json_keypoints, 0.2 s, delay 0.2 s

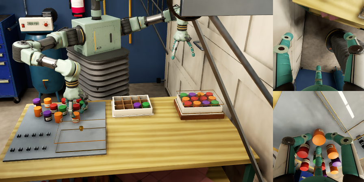R 452 -412 64, 0 0 -100, -28 -96 0, 44, tips 0 -31 146, 26 15 146, -26 15 147. L 490 306 235, 0 0 -100, 22 -98 0, 142, tips 0 82 147, 71 -41 147, -71 -41 147. Base. Camera 1550 -906 769, -69 56 -45, 63 78 0
{"right": {"points": [451.8, -411.8, 183.8, 460.6, -381.4, 63.7, 442.8, -443.0, 63.9], "thumb": [0.0, -30.5, 146.0], "index": [26.0, 14.8, 146.4], "middle": [-25.7, 14.7, 146.7]}, "left": {"points": [490.0, 306.2, 354.7, 507.2, 226.9, 234.7, 472.2, 385.2, 234.7], "thumb": [0.0, 82.0, 146.6], "index": [71.1, -41.0, 146.5], "middle": [-71.1, -41.1, 146.5]}, "base": [0.0, 0.0, 0.000]}

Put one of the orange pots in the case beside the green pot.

{"right": {"points": [451.7, -412.3, 178.3, 457.6, -392.4, 58.3, 445.9, -432.6, 58.3], "thumb": [0.0, -25.4, 147.0], "index": [20.9, 12.3, 146.3], "middle": [-19.3, 10.9, 146.7]}, "left": {"points": [489.8, 306.1, 354.8, 506.9, 226.9, 234.8, 471.9, 385.1, 234.8]}, "base": [-0.2, 0.1, 0.000]}
